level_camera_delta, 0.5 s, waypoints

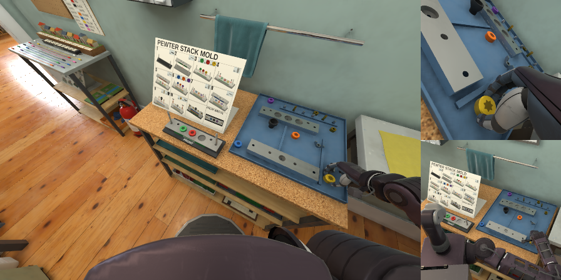R 427 488 174, 0 100 0, 10 0 99, 26, tips 13 21 104, 20 59 105, 5 59 105, -8 33 50, -18 33 45. Base. Camera 510, 0 82 57, 100 0 0

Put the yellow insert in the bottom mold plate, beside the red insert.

R463449546500499500486t501517495i499491498m500492498r500501498l500501498 B500500500
